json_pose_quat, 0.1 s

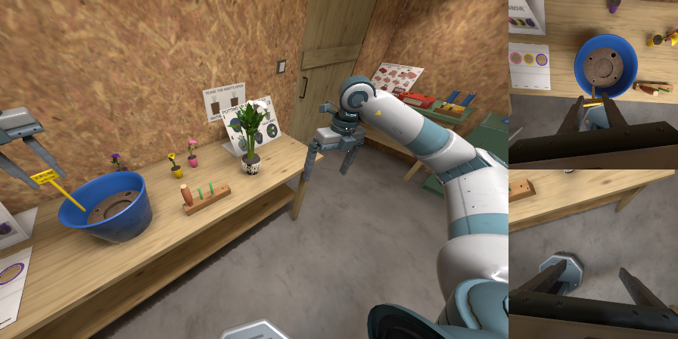R 490 -350 283, 0 0 -100, 0 -100 0, 128. L 572 437 362, 0 0 -100, 58 -81 0, 43. Base. Camera 137 -19 676, 73 -17 -67, -23 -97 0
{"right": {"position": [0.490, -0.350, 0.283], "rotation": [0.000, -1.000, 0.000, 0.001], "gripper": 0.128}, "left": {"position": [0.572, 0.437, 0.362], "rotation": [0.000, -0.953, -0.304, -0.001], "gripper": 0.043}, "base": [0.000, 0.000, 0.000]}

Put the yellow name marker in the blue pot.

{"left": {"position": [0.572, 0.437, 0.348], "gripper": 0.033}}
